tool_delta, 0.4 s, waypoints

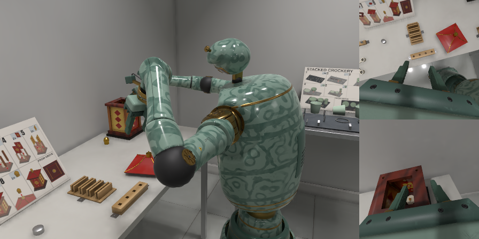R -295 441 1645, -74 57 35, 43 0 90, 58. L -143 333 860, -36 89 28, 78 12 62, 52. Base. Camera 649, -1 33 94, 100 2 0

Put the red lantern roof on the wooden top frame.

R472498407518499487500 L592514574474512526500 B500500500
